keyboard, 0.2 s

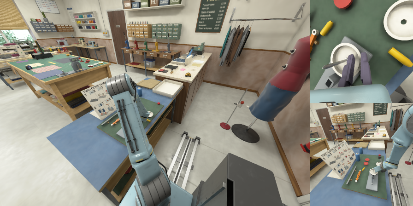R -135 641 643, -26 78 57, 96 14 24, 15. Base. Head -59 36. Camera 691, 0 59 81, 100 0 0

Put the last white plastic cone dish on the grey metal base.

> d6 r14 s1
